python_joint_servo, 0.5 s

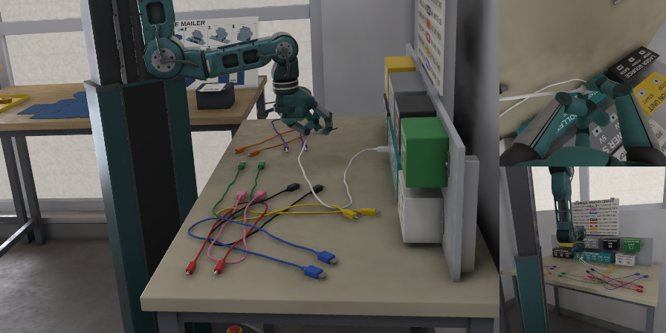R joints -63 -5 102 0 -96 -33, 195 340 104, -6 66 -75, -8 74 66, 21, tips 0 29 105, 12 7 150, -11 7 150. Torso joints 834. Base. Camera 1424 -544 554, -83 46 -33, 51 86 -7
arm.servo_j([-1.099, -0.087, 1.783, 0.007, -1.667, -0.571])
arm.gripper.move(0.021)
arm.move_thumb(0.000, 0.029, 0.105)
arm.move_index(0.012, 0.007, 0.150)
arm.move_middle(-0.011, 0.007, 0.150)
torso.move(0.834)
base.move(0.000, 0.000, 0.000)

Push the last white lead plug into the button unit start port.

arm.servo_j([-1.440, 0.018, 1.774, 0.029, -1.696, -0.351])
arm.gripper.move(0.006)
arm.move_index(-0.005, -0.003, 0.139)
arm.move_middle(0.006, -0.003, 0.138)
